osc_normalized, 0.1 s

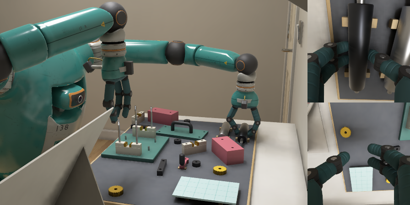R 432 -172 1009, 0 1 -100, -14 99 1, 26, tips 0 -22 146, 12 21 147, -12 21 147. L 650 295 833, 0 0 -100, -99 -14 0, 24, tips 0 20 145, 12 -20 147, -12 -20 147. Base. Camera 898 -932 1285, -42 87 -27, 90 43 -2

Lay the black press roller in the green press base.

[0.000, 0.000, 0.000, 0.000, 0.000, 0.000, 0.58, 0.000, 0.000, 0.000, 0.000, 0.000, 0.000, 0.000, 0.000, 0.000, 0.001, 0.000, 0.082, 0.000, 0.000, 0.000, 0.86, 0.000, 0.000, 0.000, 0.000, 0.000, 0.000, 0.000, 0.000, 0.000, 0.000, 0.000, 0.000]
